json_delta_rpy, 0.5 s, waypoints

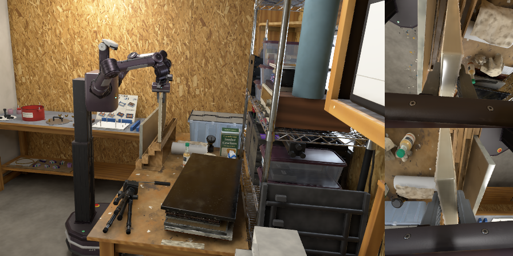R 475 -249 487, 0 34 -94, -100 0 0, 22. L 476 252 486, 0 -35 -94, 100 0 0, 22. Base. Camera 590 -2210 861, 5 96 -27, 100 -3 6

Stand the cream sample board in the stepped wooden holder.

{"right": {"position": {"x": -1.8, "y": -2.9, "z": 4.6}, "rotation": {"roll": 0.1, "pitch": -0.7, "yaw": 0.1}, "grip": 0.00}, "left": {"position": {"x": -1.6, "y": -0.6, "z": 5.4}, "rotation": {"roll": 0.3, "pitch": -0.8, "yaw": 0.0}, "grip": 0.00}, "base": {"forward": -8.7, "left": 33.1, "turn_left": 0.6}}
